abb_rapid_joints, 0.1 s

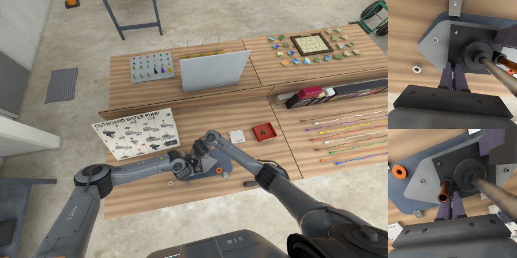R joints 20 14 -46 76 -72 -62 122, 359 -72 80, -4 4 -100, 17 99 3, 9. L joints 48 15 -104 88 -58 -40 -30, 284 22 80, 3 -4 -100, -11 -99 3, 9. Torso joints 659. Base. Head -12 69. Camera 215 -11 967, 35 -7 -93, -20 -98 0
T_ROB_R: MoveAbsJ [19.7,14.2,-46.4,76.0,-71.9,-61.6,122.0], vmax, fine, tool0;
T_ROB_R: g_MoveTo 9.2;
T_ROB_L: MoveAbsJ [48.2,15.3,-104.0,88.4,-58.0,-40.2,-30.4], vmax, fine, tool0;
T_ROB_L: g_MoveTo 9.2;
Set_torso [659.4];
Set_base [0.0,0.0,0.0];
Set_head [-11.6,68.8];

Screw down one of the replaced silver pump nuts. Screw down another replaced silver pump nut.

T_ROB_R: MoveAbsJ [19.7,14.0,-46.3,75.9,-71.8,-61.7,122.3], vmax, fine, tool0;
T_ROB_R: g_MoveTo 24.2;
T_ROB_L: MoveAbsJ [48.3,15.7,-104.1,88.7,-57.2,-39.9,-31.3], vmax, fine, tool0;
T_ROB_L: g_MoveTo 24.2;
Set_base [-0.1,0.2,0.0];
